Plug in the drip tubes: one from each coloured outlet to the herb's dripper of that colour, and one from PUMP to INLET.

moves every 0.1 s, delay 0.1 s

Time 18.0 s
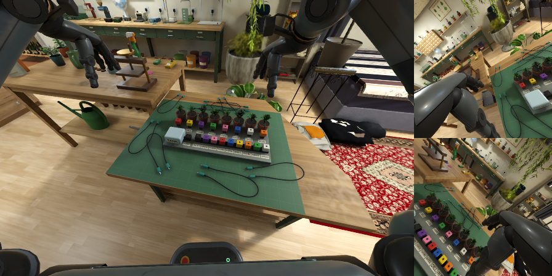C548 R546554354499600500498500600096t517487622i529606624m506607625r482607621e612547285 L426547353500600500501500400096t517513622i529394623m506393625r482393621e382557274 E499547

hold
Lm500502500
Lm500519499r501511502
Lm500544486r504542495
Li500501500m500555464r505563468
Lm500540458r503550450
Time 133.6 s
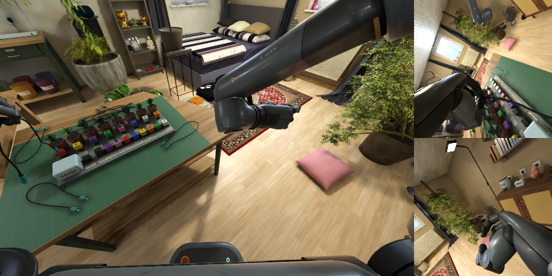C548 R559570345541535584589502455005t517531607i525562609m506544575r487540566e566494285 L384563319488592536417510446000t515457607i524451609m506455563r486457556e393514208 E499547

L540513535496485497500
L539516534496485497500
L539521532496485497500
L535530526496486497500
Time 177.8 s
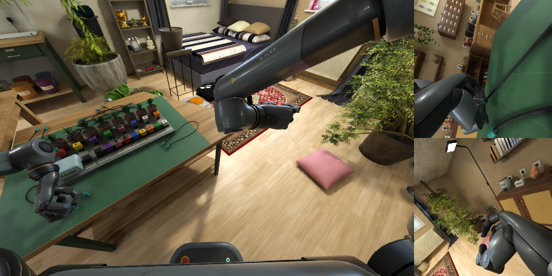C548 R559570345541535584589502455005t517531607i525562609m506544575r487540566e566494285 L390629287556582489496515599000t516464607i525442609m506455564r486458556e375540251 E499547

L513484529503505516500t502494498i499508496
L513486530503505517500
L514487530504505518500
L514487530504505518500
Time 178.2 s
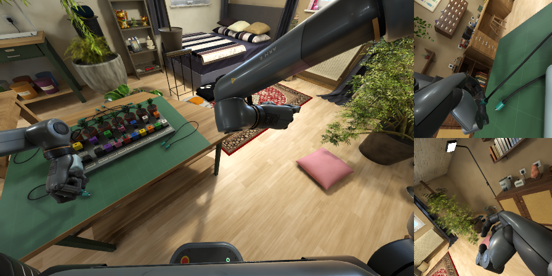C548 R559570345541535584589502455005t517531607i525562609m506544575r487540566e566494285 L394623300532594491500510600000t517465607i525442609m506455563r486457556e377537255 E499547

L514486530504505517500e508493522
L514487530505505517500e510492524
L514488530505505517500
L513489529505505517500
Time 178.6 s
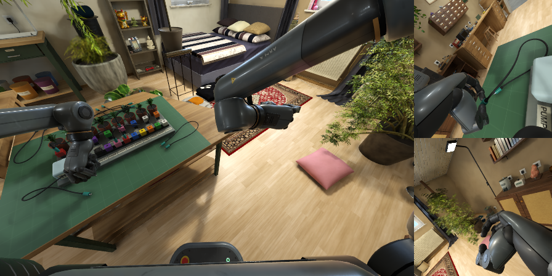C548 R559570345541535584589502455005t517531607i525562609m506544575r487540566e566494285 L399618313506600496507503600000t517465607i525442609m506455563r486457556e381535266 E499547

L513489529506505516500
L514490529507505516500
L514491529507505517500
L513491529507505517500
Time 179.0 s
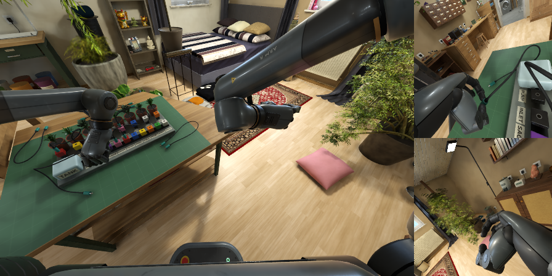C548 R559570345541535584589502455005t517531607i525562609m506544575r487540566e566494285 L404614326481598506514496599000t517465607i525442609m506455563r486457556e387533277 E499547

L513491530507505517500
L513492529507505516500e525493527
L513493529507505516500e526495526
L513493529508505516500e527498525
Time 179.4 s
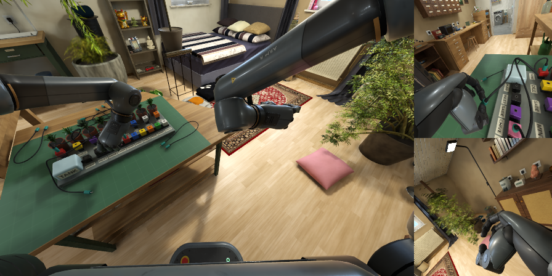C548 R559570345541535584589502455005t517531607i525562609m506544575r487540566e566494285 L408610338461590517522491597000t517465607i525442609m506455563r486457556e395531286 E499547

L513497529508505516500t502493497i499508494
L513501529509506516500i499508495
L513505529509506516500
L512509529509505515500
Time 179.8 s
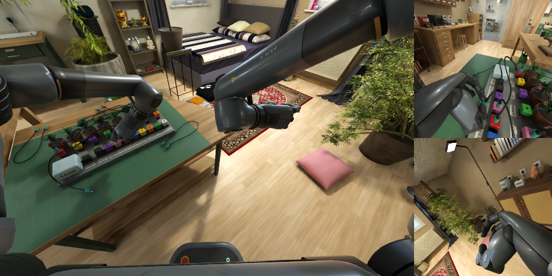C548 R559569345541535584589502455005t517531607i525562609m506544575r487540566e566494285 L414609353441573533534486593000t517465607i525443609m506455563r486457556e411532299 E499547

L511511526509505513500t502492497i499509494
L509509521507504511500t503490496i499511493
L506506513505503508500t503488495i499512492
Lt503490496i499511493
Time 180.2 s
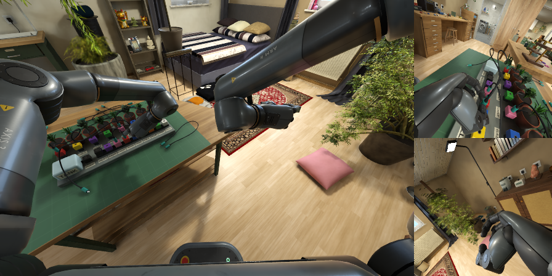C548 R559570345541535584589502455005t517531607i525562609m506544575r487540566e566494285 L417613362432559544542482589000t517465607i525443609m506455563r486457556e421537305 E499547

Lt502494497i499508495
hold
hold
hold
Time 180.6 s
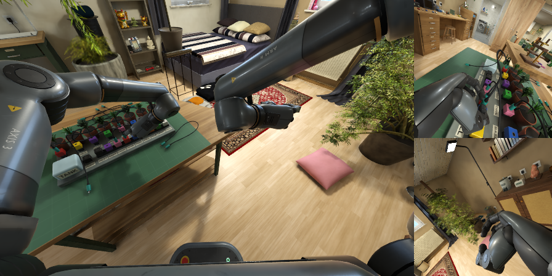C548 R559569345541535584589502455005t517531607i525562609m506544575r487540566e566494285 L417613363432558544542482589000t517465607i525443609m506455563r486457556e421537305 E499547

hold
hold
hold
hold
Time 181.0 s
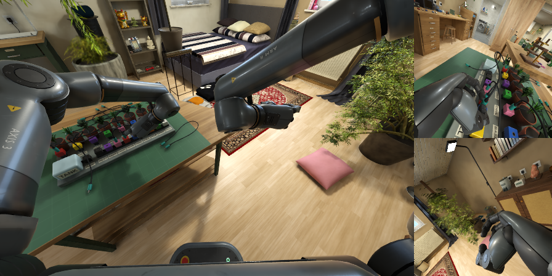C548 R559570345541535584589502455005t517531607i525562609m506544575r487540566e566494285 L417613363432558544542482589000t517465607i525443609m506455563r486457556e421537305 E499547

hold
hold
hold
hold
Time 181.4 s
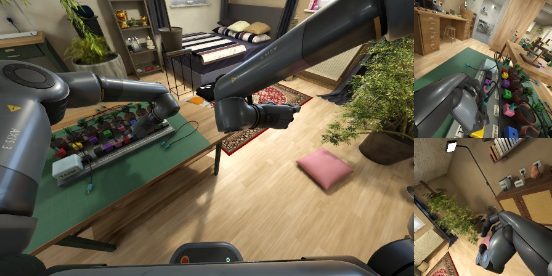C548 R559570345541535584589502455005t517531607i525562609m506544575r487540566e566494285 L417613363432558544542482589000t517465607i525443609m506455563r486457556e421537305 E499547

hold
hold
hold
hold
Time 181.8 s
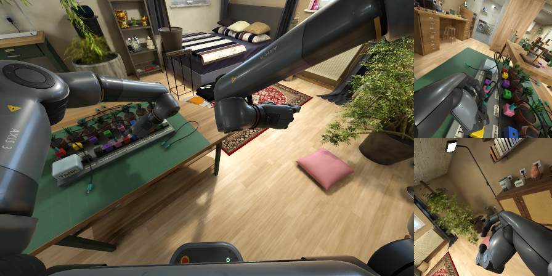C548 R559570345541535584589502455005t517531607i525562609m506544575r487540566e566494285 L417613363432558544542482589000t517465607i525443609m506455563r486457556e421537305 E499547

hold
hold
hold
hold
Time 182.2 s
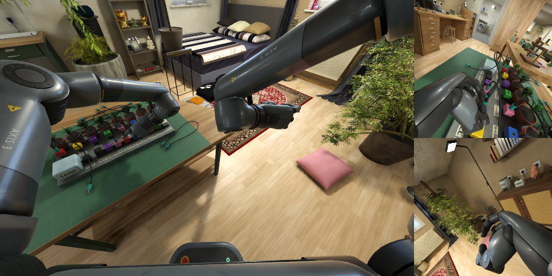C548 R559570345541535584589502455005t517531607i525562609m506544575r487540566e566494285 L417613363432558544542482589000t517465607i525443609m506455563r486457556e421537305 E499547

L499500500
L493505503499500500500
L487510505
L491510503
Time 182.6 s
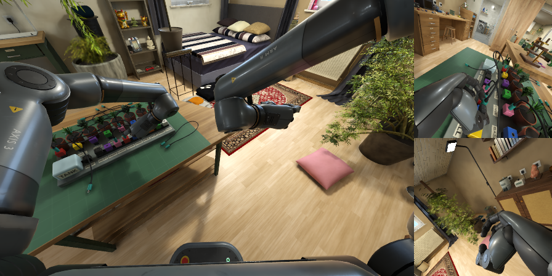C548 R559570345541535584589502455005t517531607i525562609m506544575r487540566e566494285 L414615364432558544542483589000t517465607i525443609m506455563r486457556e421539306 E499547

L497508501
L500506500
L501506499
L501506500
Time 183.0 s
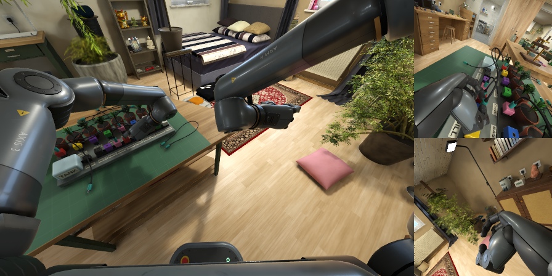C548 R559570345541535584589502455005t517531607i525562609m506544575r487540566e566494285 L414618364432558544542483589000t517465607i525443609m506455563r486457556e421541306 E499547

L500506500
L499506500
L500505500
L500504500t502491497i500509494
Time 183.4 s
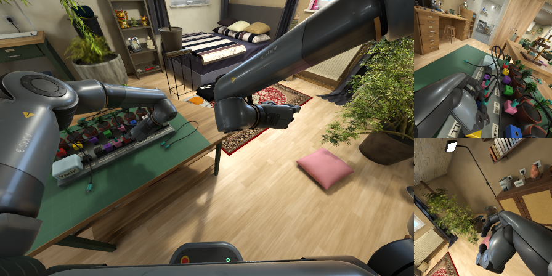C548 R559569345541535584589502455005t517531607i525562609m506544575r487540566e566494285 L414620364432558544542483589000t518466607i525443608m506455563r486457556e422542307 E499547

L500503500t502490496i499510493
Lt502488495i499512492
Lt502486494i499513491
Lt502484493i499514490
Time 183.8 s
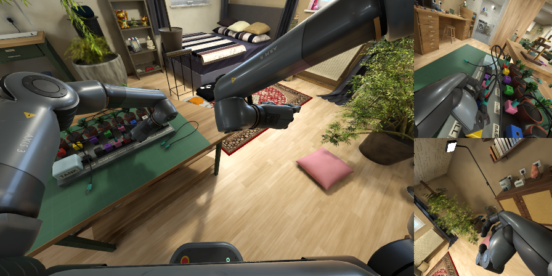C548 R559570345541535584589502455005t517531607i525562609m506544575r487540566e566494285 L414620364432558544542483589000t518466607i525443608m506455563r486457556e422542307 E499547

L500504500t503478488i498520485r500500501
L500506500t504473483i498524480
L500508500t505472483
hold
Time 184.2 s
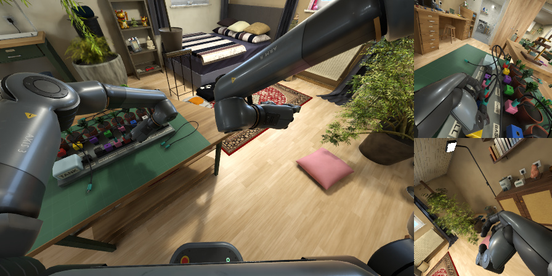C548 R559569345541535584589502455005t517531607i525562609m506544575r487540566e565494285 L414621364431558544542482589000t518465607i525443608m506455563r486457557e422543307 E499547

hold
L499509500
L499511499
L499512499
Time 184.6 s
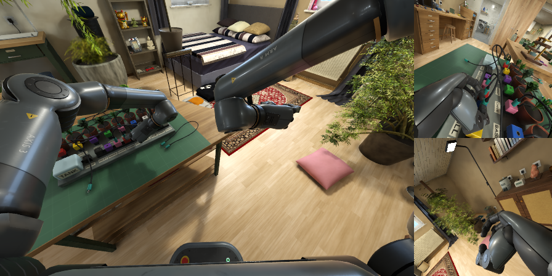C548 R559570345541535584589502455005t517531607i525562609m506544575r487540566e565494286 L413622364431558544542482589000t517466608i525443608m506455563r486457557e422543307 E499547

L500512500
L499513500t505472481i498524482r500500499
L499514500
hold
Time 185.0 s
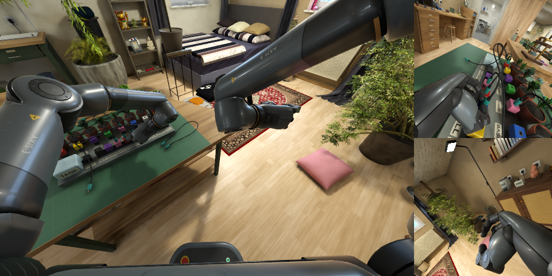C548 R559569345541535584589502455005t517531607i525562609m506544575r487540566e565494286 L413622364431558544542482589000t519466608i525443608m506455563r486457556e422544308 E499547

hold
hold
L498507500
L498503500
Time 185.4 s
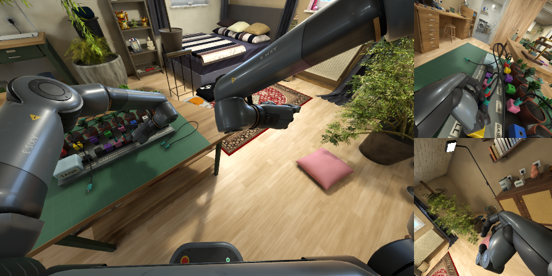C548 R559569345541535584589502455005t517531607i525562609m506544575r487540566e565494286 L414622364432558544542482589000t519466608i525444608m506455563r486457556e422544307 E499547

L498502501
hold
hold
L500500500500500500500
